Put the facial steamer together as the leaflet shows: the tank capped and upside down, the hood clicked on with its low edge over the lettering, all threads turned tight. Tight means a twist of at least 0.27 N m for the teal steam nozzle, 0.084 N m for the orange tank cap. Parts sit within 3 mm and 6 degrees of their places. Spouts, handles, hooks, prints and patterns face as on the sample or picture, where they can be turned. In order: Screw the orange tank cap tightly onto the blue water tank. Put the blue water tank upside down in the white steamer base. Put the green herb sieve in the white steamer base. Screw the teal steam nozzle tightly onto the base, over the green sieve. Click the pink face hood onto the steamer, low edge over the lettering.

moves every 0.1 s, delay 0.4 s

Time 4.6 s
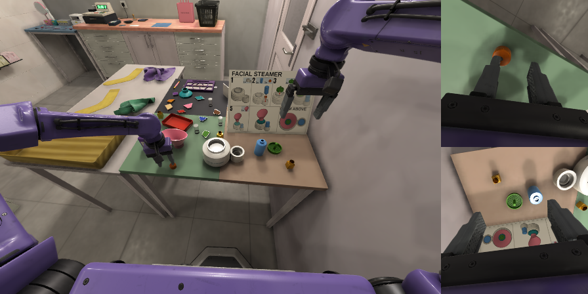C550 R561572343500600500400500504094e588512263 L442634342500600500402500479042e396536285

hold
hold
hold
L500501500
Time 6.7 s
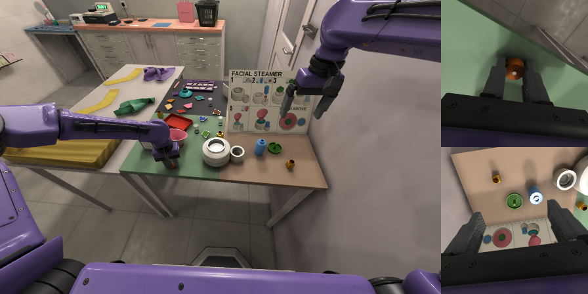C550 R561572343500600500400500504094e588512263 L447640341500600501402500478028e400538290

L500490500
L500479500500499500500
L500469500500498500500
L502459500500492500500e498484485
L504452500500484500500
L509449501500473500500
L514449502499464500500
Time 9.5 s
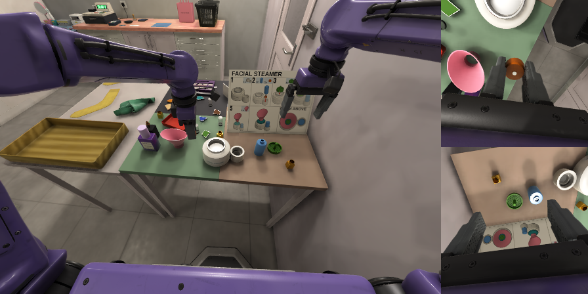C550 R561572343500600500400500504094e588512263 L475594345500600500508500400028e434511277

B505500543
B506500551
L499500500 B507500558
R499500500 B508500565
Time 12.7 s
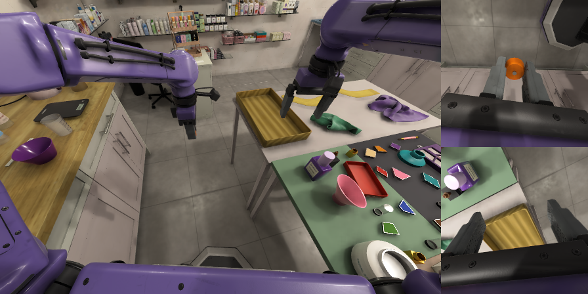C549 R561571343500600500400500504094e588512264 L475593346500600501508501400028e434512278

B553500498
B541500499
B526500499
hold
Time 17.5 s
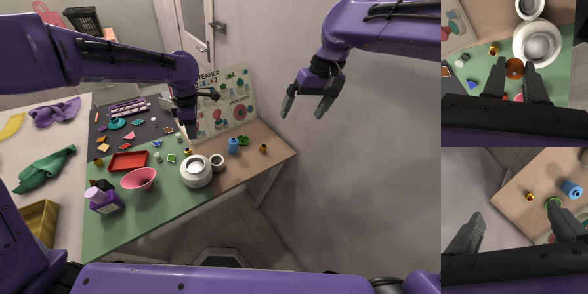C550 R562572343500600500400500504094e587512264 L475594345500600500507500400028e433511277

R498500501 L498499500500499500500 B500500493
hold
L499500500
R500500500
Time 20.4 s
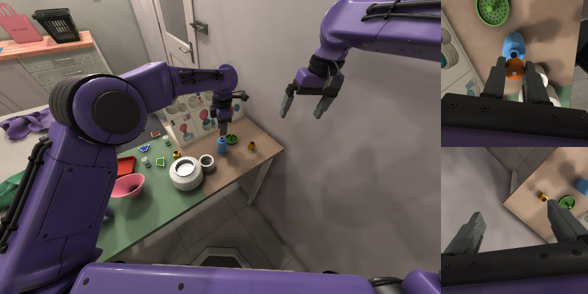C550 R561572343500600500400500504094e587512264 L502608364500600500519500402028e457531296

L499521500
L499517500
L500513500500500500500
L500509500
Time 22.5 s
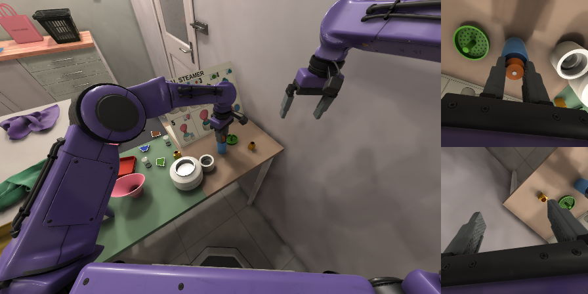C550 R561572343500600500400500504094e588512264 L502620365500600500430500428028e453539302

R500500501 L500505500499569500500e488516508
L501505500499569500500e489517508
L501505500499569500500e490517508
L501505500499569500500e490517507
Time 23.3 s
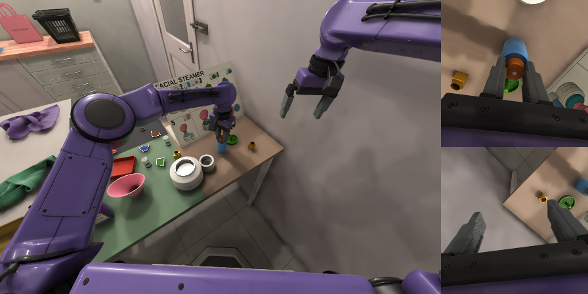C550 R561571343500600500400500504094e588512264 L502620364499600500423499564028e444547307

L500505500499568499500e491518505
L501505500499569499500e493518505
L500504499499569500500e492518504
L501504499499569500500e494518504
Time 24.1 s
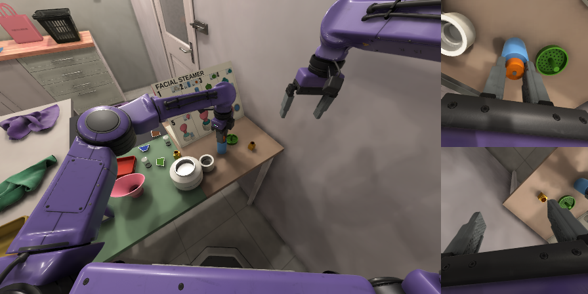C550 R561571343500600500400500504094e588512264 L502620364499600501557500582028e439557310

L500504500499568500500e497518502
L500504500500563500500e498519503
L500504500500556500500e496518501
L499504500499544500500
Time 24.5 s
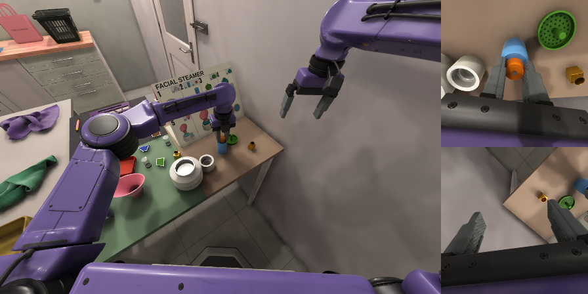C550 R561571343500600500400500504094e588512264 L502621364499600501598501521028e437562311

L499504500499531500500
L499504500499518500500
L499504500500509500500
hold
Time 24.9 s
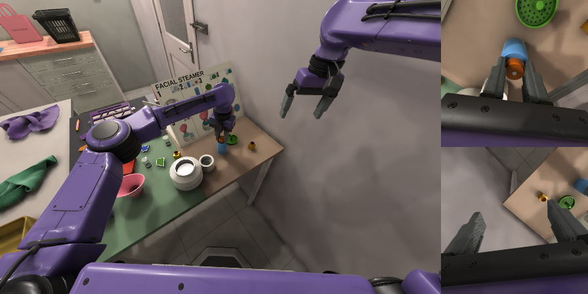C550 R561571343500600500400500504094e588512264 L502621364500600501590501456028e436567312

hold
hold
R496501501500496502500 L500499500
R491501500501490504500 L500493500
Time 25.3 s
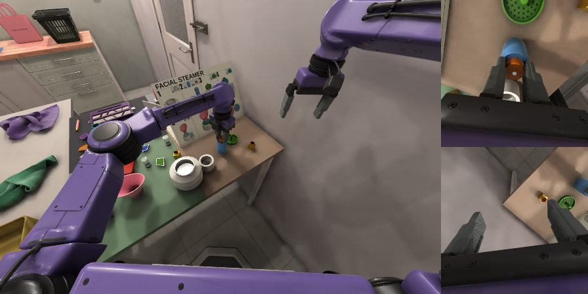C550 R561571343500600500400500504094e587512264 L502621364500600501579500438028e436568312

R481502500503480507500 L500482500
R472503499505471510500 L500469500499498499500
R464504497508462514500 L499459499499491497500e498481498
R458504497510456516500 L498454498497482494500e495478497
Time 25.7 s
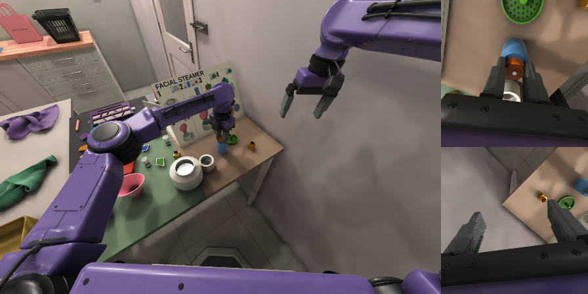C550 R561571343499600500400499502094e588512264 L502621364500600501578500438028e436568312

R455504497513453517500 L495455497495469490500e485480496
R454504498516453517471 L492459496492459487500
R453504497519453516500 L486465494489450484500
R453503497521454516500 L481470493485446483500
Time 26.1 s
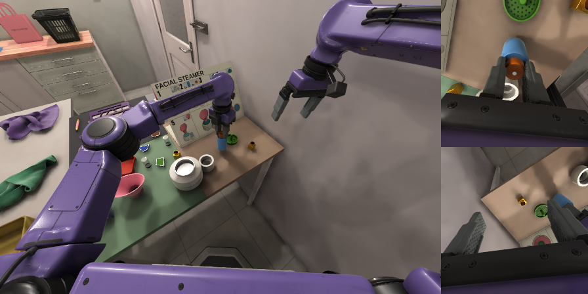C550 R552572343487599504405489471094e592515264 L502612364502600500581499441028e436564312

R453503497524454515500e522528514 L475475491482444483500e452492488
R453502497526456515500e520530515 L471480490478445484500
R454503498528457514500 L468485489475446484500
R454502497530458514500 L467489489472447485500
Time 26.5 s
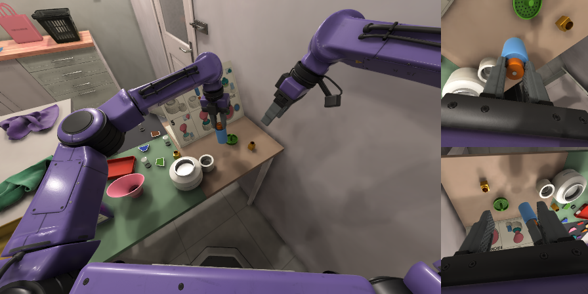C550 R538574342467594508435484426065e601522267 L499599363517598496597483482028e429558310

R454502497533459513500 L466490489469449486500
R453502497536461513500 L466490489467450487500
R453502497539462513500 L465490489464452487500
R453502497541464513500 L465490489461454488500e461508474
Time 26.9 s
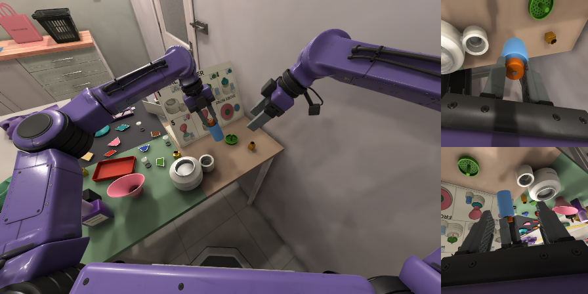C550 R523575341448584512480502402065e607530271 L490593360539592491584469545028e414556306

R453502497542466512500 L464490489458456488500
R454501497544469512500 L464490489456458489500
R454501496545472511500 L464490489454461489500
R455501496546474511500 L464489489452464490500
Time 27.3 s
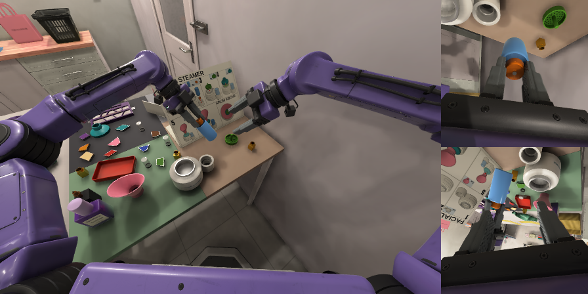C550 R508575341431570516519539410065e610539276 L479589356558580487542484590028e399556298

R455501496547477510500e491538523 L465489489450467490500
R456502496548479510500e489540523 L464489489448469490500
R456502496549482510500 L464489490446472491500
R456501496550484510500 L463489490445474491500
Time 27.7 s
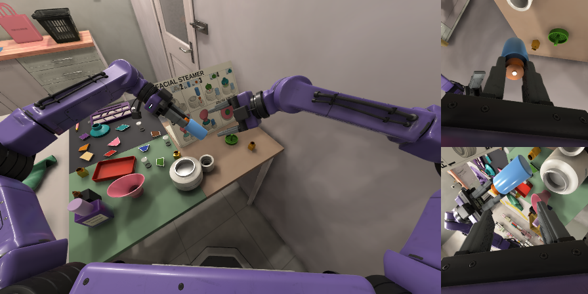C550 R494576340417552519537577449065e610549282 L468586353575564483498528596028e388558290

R457500496551487510500 L463489490443478492500e486511482
R458500496551489509500 L463488490442481492500
R460500496549492509500 L462488490441484492500
R464500497544495508500 L462488490441487492500
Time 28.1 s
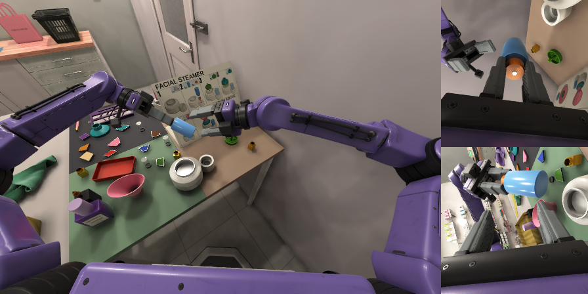C550 R480576339408533521534594504065e607560289 L457583349587545480475576560028e381561282

R472500497535497507500 L464489490444491492500
R481500497525498505500 L468490491449494493500
R490500498515499503500 L475492493460497495500
R496500499 L483494496471498496500
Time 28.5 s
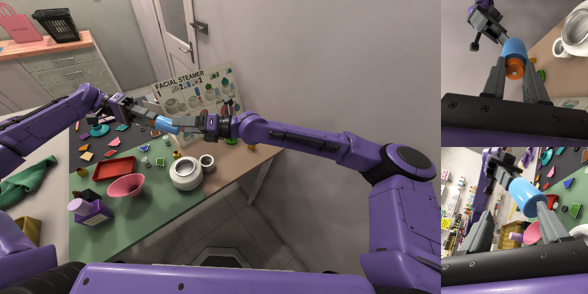C550 R467576338403512522522580556065e600572296 L445579346595523478476597498028e377564277

L491496497483499498500
R500500500
hold
hold
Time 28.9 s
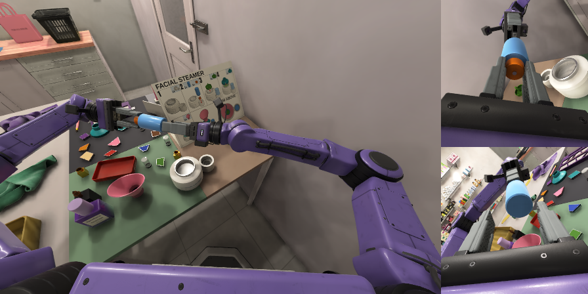C550 R460576337402501521517562577065e594581299 L435576344597504478484583447028e374566273

hold
hold
L500500500
R499500500
R496500501
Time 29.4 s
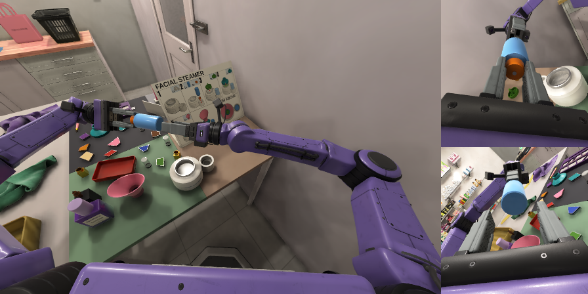C550 R460576337402500521517561577065e593581299 L433576343598501478486577438028e374566272

R492499502
R486499504
R481498504500500501500e483478510
R476498506e477467510 Le500501500
R475499506e475462510 Le500501499
R477499506e476465507
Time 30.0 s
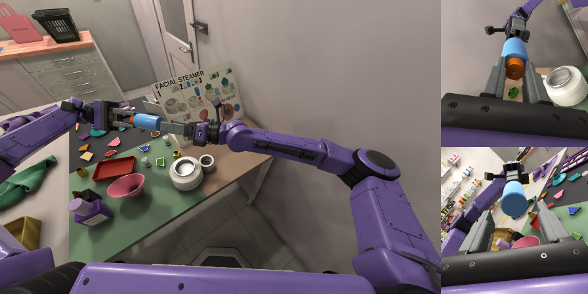C550 R459576338402500521517561577065e592581299 L433576343598501478486577438028e374566272

R481500505e479472505
R487500504e484479503
R492500503
hold
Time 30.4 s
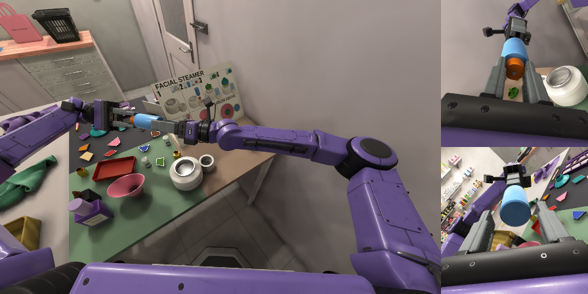C550 R451576339402499521516561577065e586573303 L433576343598501478486577438028e374566272

hold
hold
R500500500500500500475
hold
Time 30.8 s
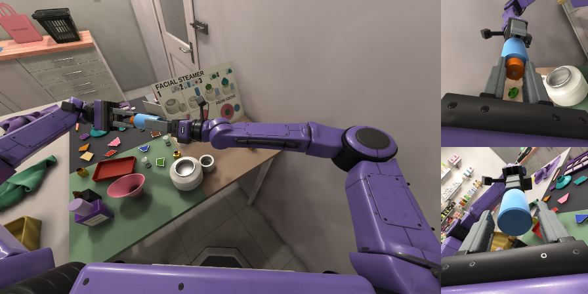C550 R447576341402499521516561577065e580566304 L433576343598501478486577438028e374567272

hold
hold
hold
hold
R500499499495500501500e500493499 L501500500505500498500
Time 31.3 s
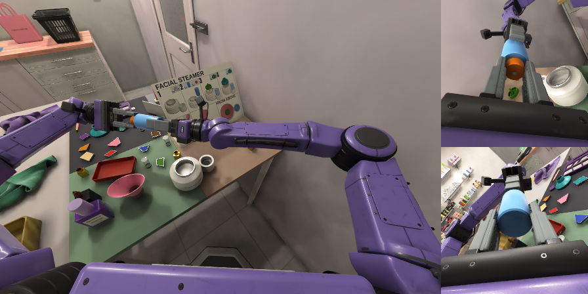C550 R447576341402499522516561577045e580565304 L433576343598501478486577438028e374567272

R500500499488500503500e498489499 L501500500513500497500
R500499499475500505500 L501500500526500494500
R500499500463500508500 L501500500538500491500
R500500500450499511500e501503500 L501500500550500488500
R500500500442499513500 L501500500558500487500
R500499500437500515500e501503500 L501500501563500486500
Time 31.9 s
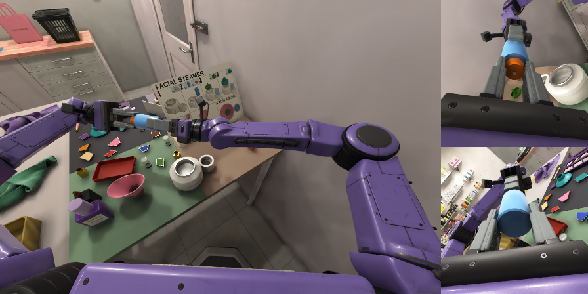C550 R447576341402499522516567573045e580564304 L433576343598501478487582444028e374567272

R499499500435500515500e501502500 L501500500565500485500
R500499499434500515500 L501500500566500485500
R500499500434499516500 L501500500566500485500
R500499500433500516500e503532502 L501500501567500485500e500503500
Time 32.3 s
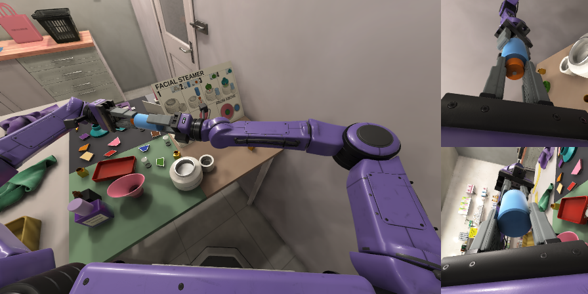C550 R447576341402500521506596529045e580563304 L433576343598501478498600494028e374567272

R500499500434500516500 L501500501566500485500
R500499500433500516500 L501500501563500486500
R500500499433499516500 L501500500557500487500
R500500499432499515500 L501500500545500490500
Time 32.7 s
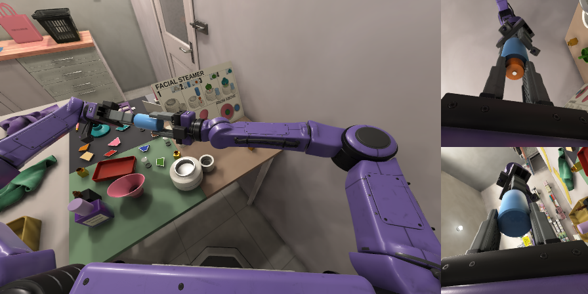C550 R447576341402500522491591459045e580565304 L433576343597501478513578561028e374569272

R500500499433499515500 L501499500533499493500
R500500499437499514500 L501499500521500496500
R500501499444499512500
R500501499456500510500
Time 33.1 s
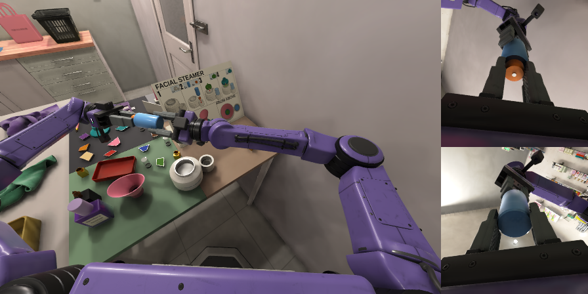C550 R447576341402499522479539410045e581574304 L434576344597500478522523595028e374570272

R500500500469500507500
R500500500481500504500
hold
hold
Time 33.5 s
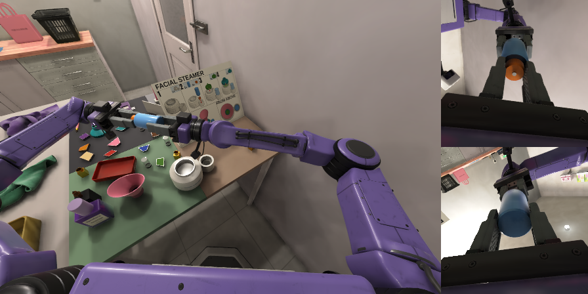C550 R447576341402499522479472406045e581576304 L434576344597501478522501597028e374570272

L500500500502500499500
Le499505499
hold
hold
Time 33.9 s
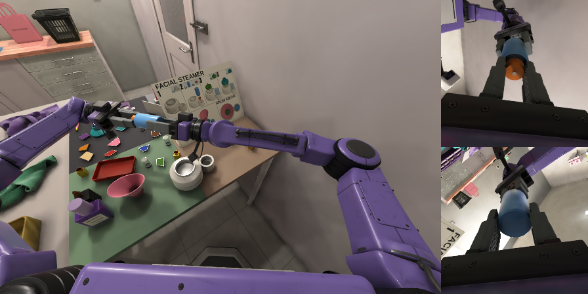C550 R447576341402499522481452414045e581576304 L434576344598501478522500598028e374570273

hold
hold
hold
R500499499494500502500 L500499499505500499500
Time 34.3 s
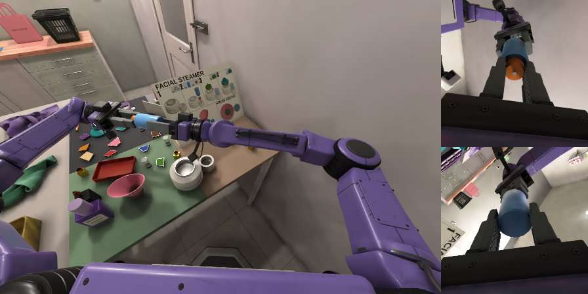C550 R447576341402499522481452414045e581576304 L434576344598500478522500598028e374571272

R500499499486500503500 L500499499509500498500
R500499499473500506500 L500499499516500497500
R500500500461499509500 L500499500523500495500
R500500500453499511500 L501500500527500494500
R500501500451499511500 L501499500529500494500
R500500499458500509500 L501499500525500494500
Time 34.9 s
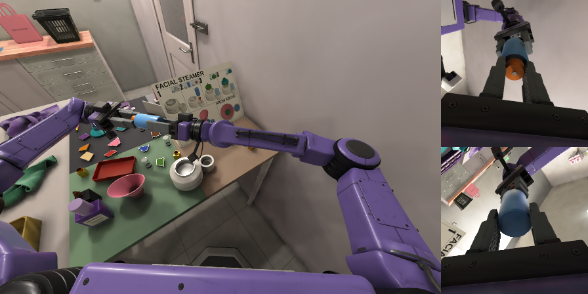C550 R447576341402499522482449416045e581576304 L434576344598500478522497597028e374572272

R500499499469500507500 L501499500519500496500
R500500499481500504500 L500500500512500497500
hold
R500500499496499501500
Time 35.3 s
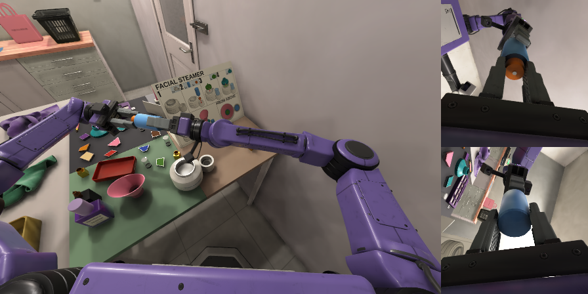C550 R447576341402499522489416446045e581577304 L434576344598500478521472594029e373572272

hold
R500499499
hold
R500499499497499501500 L501499500504500499500
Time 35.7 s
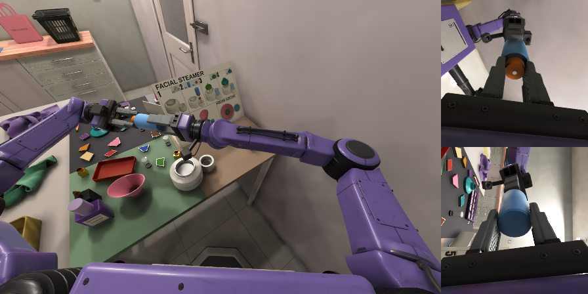C550 R447576341403499523494405470045e581576304 L434576344598500478520457588028e374572272

R500500499494499502500 L501500500509500498500
R500500499487499503500 L501500500517500497500
R500500499478499505500 L501499500526500495500
R500499499468499507500 L501499500530500494500
R499499499458499509500 L500499500528500494500
R499500499455499510500 L500499500521500495500
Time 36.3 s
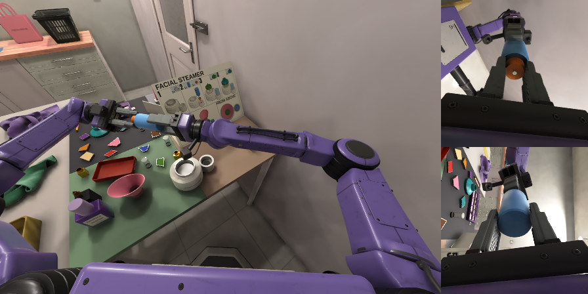C550 R447576341403499523495404473045e581577304 L434576344598500478520453586028e374572272

R499500499457499510500 L500499500513500497500
R500500499463499508500
R500500499472499506500
R500500499482499504500
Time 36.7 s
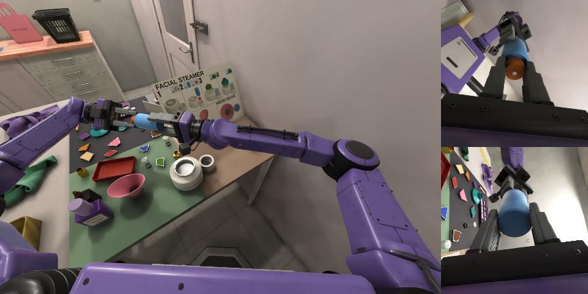C550 R447576341403499523501400500045e581577304 L434576344598501478517431571028e373573272

R500501499
hold
R500501499498499500500
hold
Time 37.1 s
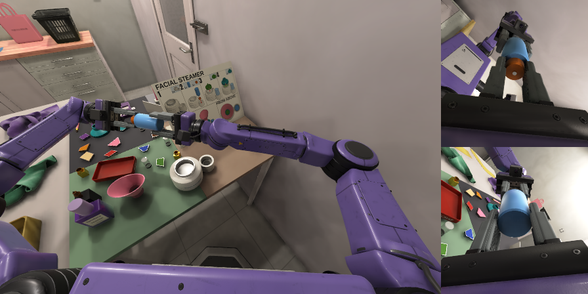C550 R447576341403499523510409541045e581577304 L434576344598501478515424563028e373573272

hold
R500500499495499501500 L501499500507500498500
R500500499489499502500 L501499500512500497500
R500500499480499504500 L501499500520500495500
R500500499471499506500 L501499500526500494500
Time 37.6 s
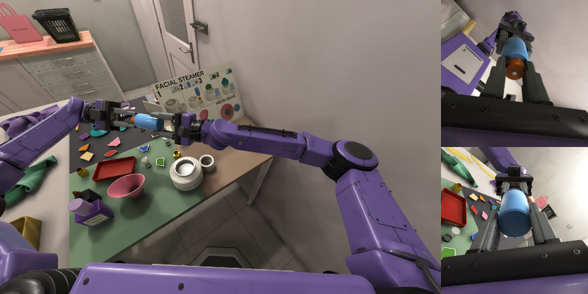C550 R447576341403499523512413547045e581578304 L434576344598501478515424563027e373573272

R500500499461499508500 L501499500527500494500
R500500499454499510500 L501499501523500495500
R500500499453499510500 L501499500516500496500
R500501499457499509500
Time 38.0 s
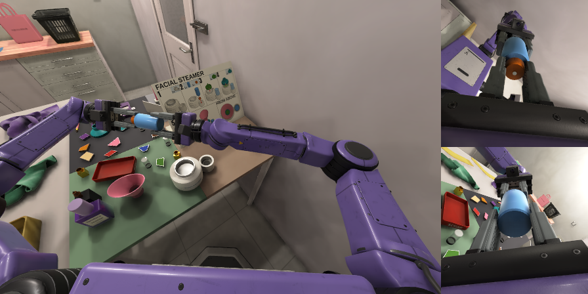C550 R447576341403499523514417554045e581578304 L434576344598501478513418556029e373573272

R500501499466499507500 L500499500
R499501499476499505500
R499501500485499503500
hold
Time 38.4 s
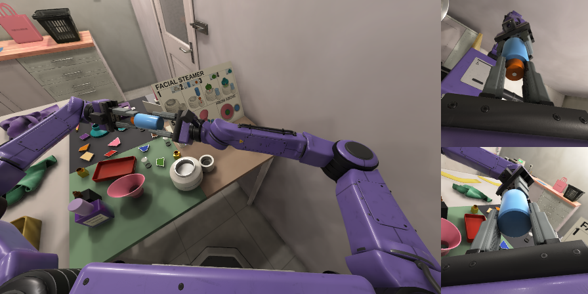C550 R447576341403499522520449584045e581578304 L434576344597501478509407535029e374573272

R500500499
hold
hold
R500500499495500501500 L501499500505499499500
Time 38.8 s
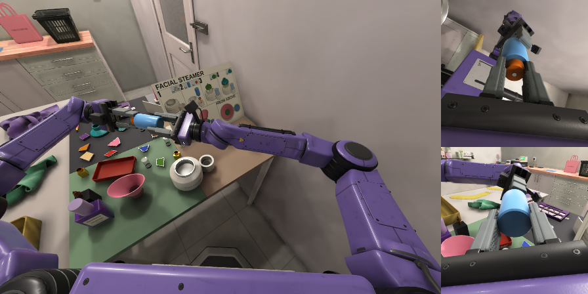C550 R447576341403499522522477595045e581578304 L434576344597501477508406532028e374573272

R500501499489500502500 L501499500511499497500
R500501499479499504500 L501499500517499496500
R500500499469499506500 L501499500521500495500
R500500499459499508500 L501499500521500495500
R500500499451499510500 L501499500519500495500
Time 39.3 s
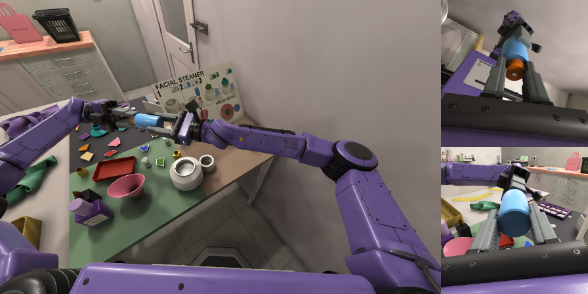C550 R447576341402499522522480596045e581578304 L434576344597501478508405532028e373573272

R500500500450499510500 L501499501514500496500
R500500500454500510500
R500501501465500508500 L500499500
R500500500475500506500
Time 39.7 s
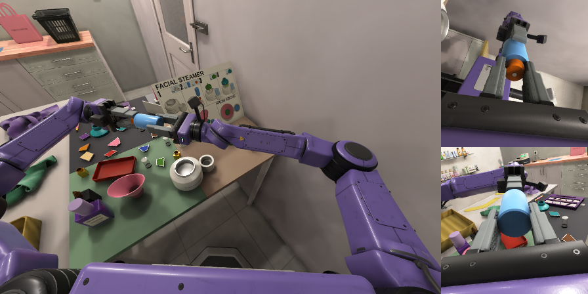C550 R447576341402499522522508597045e581578304 L434576343597501478505401514028e373573272

R500500500485500503500
hold
hold
hold
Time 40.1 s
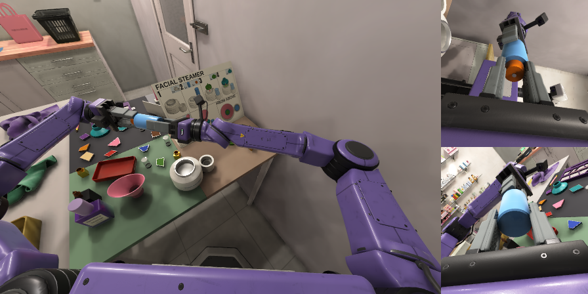C550 R447576341402500522518555582045e581577304 L434576344597501478502400503028e374574272

hold
R500501499495500501500 L501499500505499498500
R500500499489500503500 L501499500510499497500
R500500499479500505500 L501499500517500496500
